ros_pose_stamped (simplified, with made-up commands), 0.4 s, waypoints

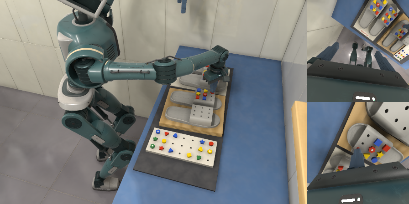R 602 -157 100, 0 0 -100, -90 -44 0, 0. L 483 168 384, 0 0 -100, 0 -100 0, 110. Base. Camera 242 -1096 971, 5 71 -70, 100 -9 -1
right_pose: {position: {x: 0.6015, y: -0.1567, z: 0.0996}, orientation: {x: -0.850, y: 0.527, z: 0.000, w: 0.002}}
right_gripper: {position: 0.0000}
left_pose: {position: {x: 0.4828, y: 0.1680, z: 0.3842}, orientation: {x: 1.000, y: 0.001, z: 0.001, w: 0.001}}
left_gripper: {position: 0.1100}
base: {forward: 0.0000, left: 0.0000, turn_left: 0.000}

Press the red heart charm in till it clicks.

right_pose: {position: {x: 0.6007, y: -0.1574, z: 0.0746}, orientation: {x: -0.850, y: 0.526, z: 0.004, w: -0.003}}
left_pose: {position: {x: 0.4853, y: 0.1676, z: 0.3829}, orientation: {x: 1.000, y: 0.001, z: 0.000, w: 0.001}}
base: {forward: 0.0001, left: 0.0000, turn_left: 0.000}
